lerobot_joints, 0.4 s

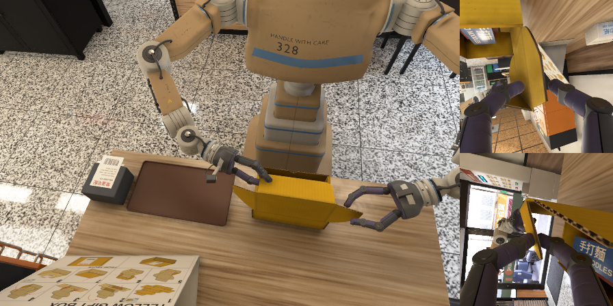R joints 89 40 -106 81 10 30 -104, 560 -73 200, 31 94 -13, 11 -17 -98, 0, tips 0 -8 145, 0 5 146. L joints 97 38 -109 64 -8 44 -16, 602 150 177, 30 -87 -39, 95 28 11, 29, tips 0 23 146, 0 -22 146. Torso joints 384. Base. Camera 874 -51 882, -48 -17 -86, -19 98 -8
{"right_j1.pos": 88.8, "right_j2.pos": 39.5, "right_j3.pos": -105.9, "right_j4.pos": 80.8, "right_j5.pos": 10.4, "right_j6.pos": 29.7, "right_j7.pos": -104.0, "right_grip.pos": 0, "right_thumb_x.pos": 0.0, "right_thumb_y.pos": -8.3, "right_thumb_z.pos": 144.5, "right_index_x.pos": 0.0, "right_index_y.pos": 5.2, "right_index_z.pos": 145.9, "left_j1.pos": 96.6, "left_j2.pos": 37.6, "left_j3.pos": -108.9, "left_j4.pos": 64.0, "left_j5.pos": -8.2, "left_j6.pos": 43.8, "left_j7.pos": -15.7, "left_grip.pos": 23, "left_thumb_x.pos": 0.0, "left_thumb_y.pos": 22.9, "left_thumb_z.pos": 146.3, "left_index_x.pos": 0.0, "left_index_y.pos": -22.4, "left_index_z.pos": 146.5, "t1.pos": 384.4, "forward.pos": 0.0, "left.pos": 0.0, "turn_left.pos": 0.0}

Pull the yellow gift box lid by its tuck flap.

{"right_j1.pos": 87.7, "right_j2.pos": 36.3, "right_j3.pos": -109.4, "right_j4.pos": 74.6, "right_j5.pos": 14.7, "right_j6.pos": 32.2, "right_j7.pos": -118.1, "right_grip.pos": 0, "right_thumb_x.pos": 0.0, "right_thumb_y.pos": 10.8, "right_thumb_z.pos": 134.3, "right_index_x.pos": 0.0, "right_index_y.pos": -20.9, "right_index_z.pos": 129.3, "left_j1.pos": 96.6, "left_j2.pos": 37.5, "left_j3.pos": -108.8, "left_j4.pos": 63.9, "left_j5.pos": -8.2, "left_j6.pos": 43.9, "left_j7.pos": -15.7, "left_grip.pos": 23, "left_thumb_x.pos": 0.0, "left_thumb_y.pos": 23.2, "left_thumb_z.pos": 146.3, "left_index_x.pos": 0.0, "left_index_y.pos": -22.9, "left_index_z.pos": 146.8, "t1.pos": 384.2, "forward.pos": 0.0, "left.pos": -0.1, "turn_left.pos": 0.0}
